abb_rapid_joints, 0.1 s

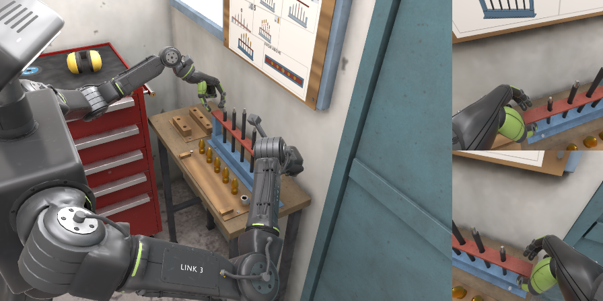R joints 57 19 -54 87 39 -67 62, 599 5 144, 1 45 -89, 100 -1 1, 40, tips 15 19 124, 24 75 125, 6 74 125, -10 40 66, -22 39 60. L joints 41 47 -15 78 70 -71 13, 589 361 161, 3 -47 -88, -100 -4 -1, 32, tips 15 -25 124, 24 -72 125, 6 -72 125, -10 -40 65, -21 -39 59. Torso joints 429. Base. Camera 78 -614 818, 39 69 -61, 87 -49 1
T_ROB_R: MoveAbsJ [56.6,19.0,-53.8,86.9,38.8,-66.5,62.0], vmax, fine, tool0;
T_ROB_R: g_MoveTo 40.3;
T_ROB_R: Set_thumb [15.5,18.9,124.2];
T_ROB_R: Set_index [23.9,74.5,124.9];
T_ROB_R: Set_middle [6.3,74.0,124.8];
T_ROB_R: Set_ring [-9.7,40.2,66.1];
T_ROB_R: Set_little [-21.6,38.6,59.8];
T_ROB_L: MoveAbsJ [40.5,47.2,-14.8,77.7,70.4,-70.5,12.7], vmax, fine, tool0;
T_ROB_L: g_MoveTo 32.2;
T_ROB_L: Set_thumb [15.3,-24.7,124.0];
T_ROB_L: Set_index [23.6,-72.0,125.1];
T_ROB_L: Set_middle [5.8,-71.9,125.1];
T_ROB_L: Set_ring [-10.0,-40.4,65.3];
T_ROB_L: Set_little [-21.2,-39.2,59.1];
Set_torso [428.8];
Set_base [0.0,0.0,0.0];

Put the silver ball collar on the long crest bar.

T_ROB_R: MoveAbsJ [57.3,19.9,-52.8,88.3,40.0,-68.0,61.9], vmax, fine, tool0;
T_ROB_R: g_MoveTo 41.0;
T_ROB_R: Set_thumb [15.6,18.8,124.3];
T_ROB_R: Set_index [23.9,74.6,124.9];
T_ROB_R: Set_middle [6.3,74.0,124.7];
T_ROB_R: Set_ring [-9.7,40.2,66.2];
T_ROB_R: Set_little [-21.4,38.6,59.9];
T_ROB_L: MoveAbsJ [28.5,52.2,-8.5,92.6,69.0,-67.0,27.9], vmax, fine, tool0;
T_ROB_L: g_MoveTo 36.7;
T_ROB_L: Set_thumb [15.3,-20.4,124.2];
T_ROB_L: Set_index [23.6,-71.6,124.9];
T_ROB_L: Set_middle [6.7,-72.7,125.2];
T_ROB_L: Set_ring [-10.0,-40.0,66.3];
T_ROB_L: Set_little [-21.4,-39.3,59.8];
Set_base [0.0,0.1,0.0];
